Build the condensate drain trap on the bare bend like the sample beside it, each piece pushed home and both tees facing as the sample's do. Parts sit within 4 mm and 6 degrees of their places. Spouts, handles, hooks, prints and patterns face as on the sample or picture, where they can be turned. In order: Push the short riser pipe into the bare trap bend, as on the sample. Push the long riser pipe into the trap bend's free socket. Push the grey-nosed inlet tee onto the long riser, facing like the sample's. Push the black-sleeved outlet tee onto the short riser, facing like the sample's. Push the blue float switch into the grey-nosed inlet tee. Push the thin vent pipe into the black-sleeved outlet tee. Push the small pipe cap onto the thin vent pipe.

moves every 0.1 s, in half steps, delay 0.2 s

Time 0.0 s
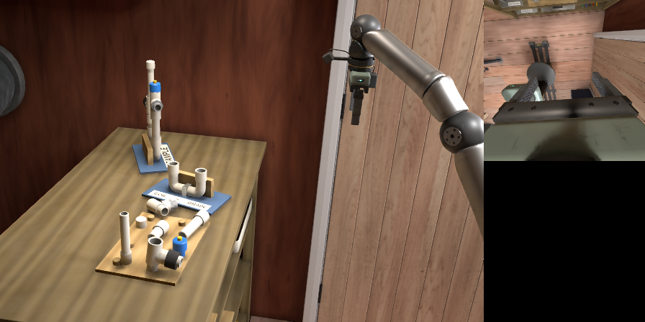C524 R583623601500600500515500599110e631609539

hold
B504500500
B513500500
B526499500
B539499500
B549500500
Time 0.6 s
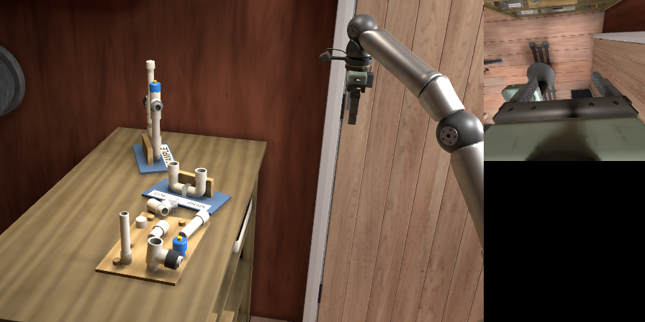C524 R577623602500600500515500599110e625609540

B556499500
B559498500
B561499500
B559499500
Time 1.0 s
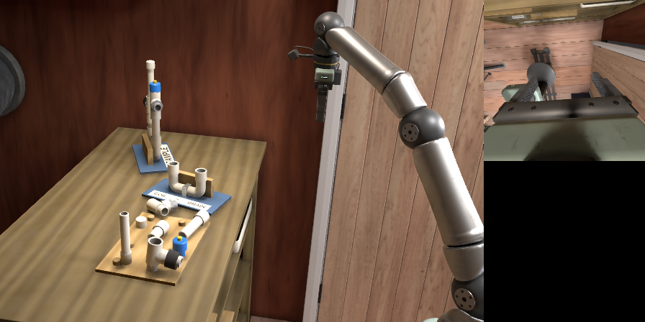C524 R553623607500600500515500599110e602609544

B554499500
B546500500
B537499500
B526499500
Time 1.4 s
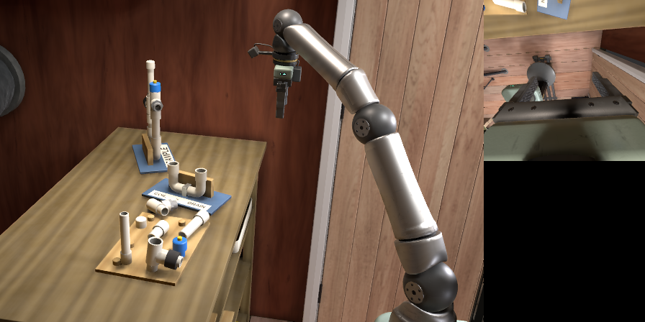C524 R529623610500600500515500599110e577609548

B513500500
hold
hold
hold
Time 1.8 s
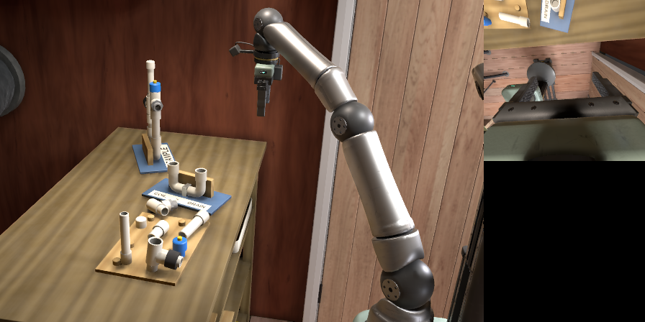C524 R522623612500600500515500599110e570609550

hold
hold
R498502499500500500460
R489506494498502499460
R480512487497506498460
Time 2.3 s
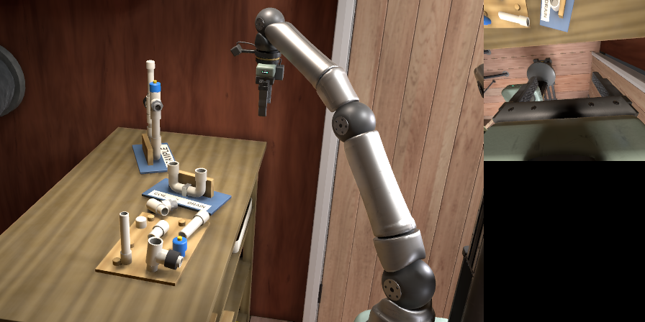C524 R522623612500600500515500599110e571609549

R473524479494514495483
R470530471489524494500
R468536467486530492500
R467538464486532492500
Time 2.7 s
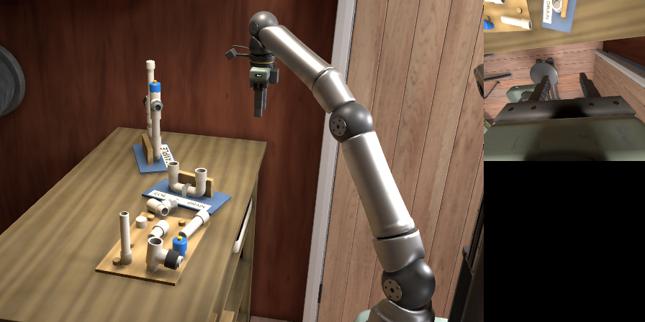C524 R518627608503600496523503597060e568610549

R469540462485532493500
R471542462483534492500
R471542462485534490500
R470542464485532490500
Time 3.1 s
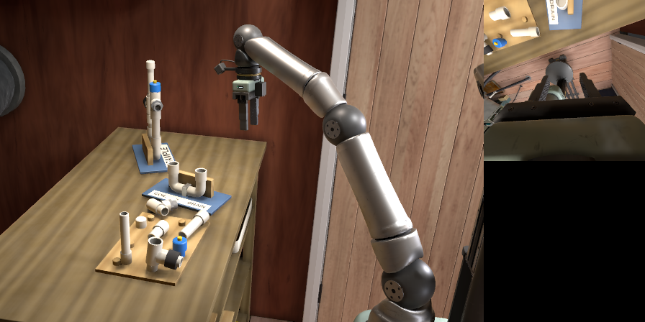C524 R510636600506598484547511588060e564611548

R469540465483532492500
R465540467483534492500
R462540470485534490500
R459542475485532490500
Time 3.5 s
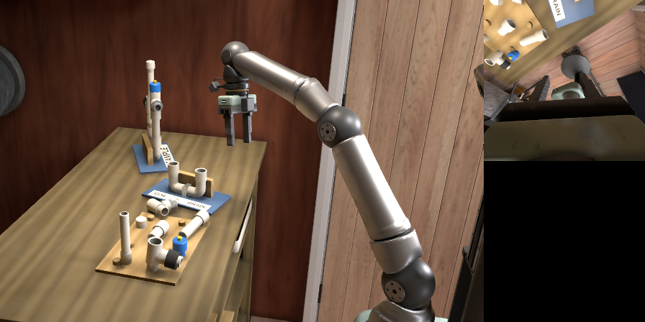C524 R505644593508596472566516573060e562612547

R457540476486532492500
R456538478486534492500
R454536481483534492500
R451536484483532492500
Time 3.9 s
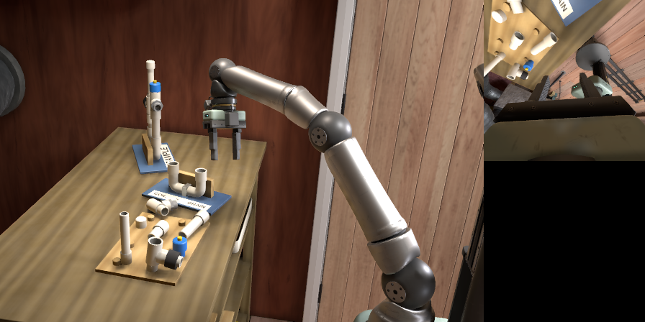C524 R494654586505591458585518549060e556617550

R450536486485532490500
R449534487486534492500
R448534492485534493500
R448534492483532492500
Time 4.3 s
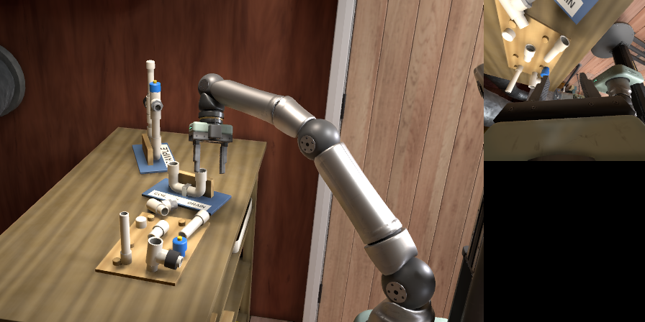C524 R485661582500585448595516527060e551622553

R447536489485532490500
R449534487486534492500
R450534486485534493500
R453538486485532493500
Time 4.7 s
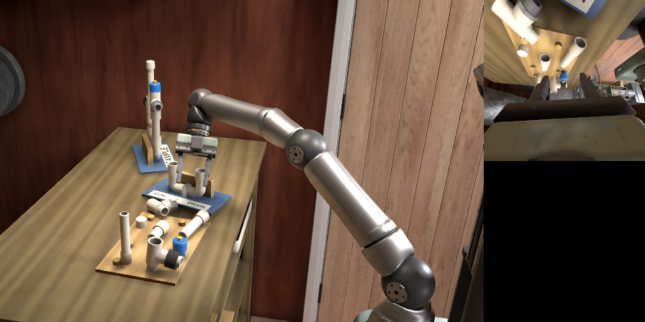C524 R472670579490578438599509496060e545631556

R458538482486528492500
R465534480489524494500
R478526483494516498500
R490514487
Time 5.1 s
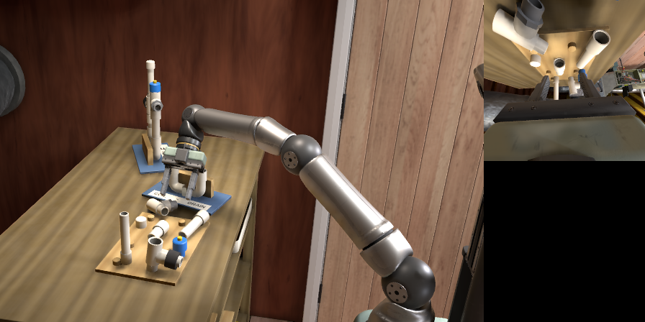C524 R463677576481573434597502475060e543634557

R495508493
R498502499500500500500
hold
R500500500
